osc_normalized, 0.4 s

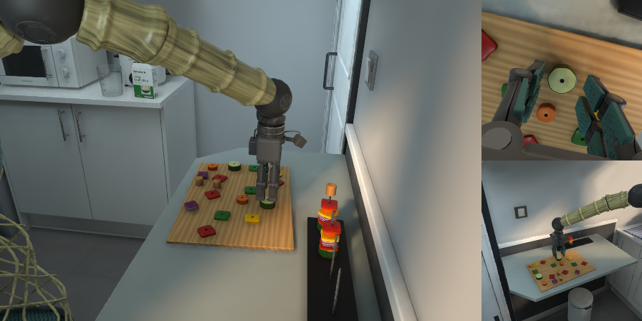R 885 -284 59, 0 0 -100, -37 -93 0, 50. Camera 637 -1072 525, 20 88 -43, 98 -22 1

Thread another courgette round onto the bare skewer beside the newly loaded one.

[-0.002, 0.006, -0.027, 0.000, 0.000, 0.000, 0.11]
